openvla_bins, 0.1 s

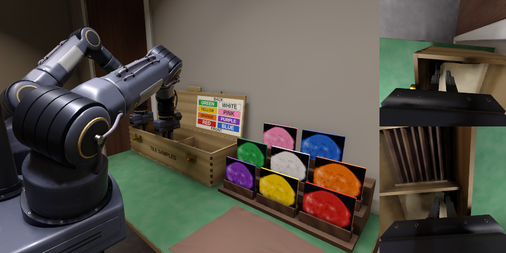R -94 84 1011, 4 97 25, -73 20 -66, 14. L -232 51 1153, 4 97 26, 73 -20 65, 14. Base. Camera 412, -3 -97 -25

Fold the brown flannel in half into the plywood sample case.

127 125 126 128 128 128 32 127 126 126 128 128 128 32 128 128 128
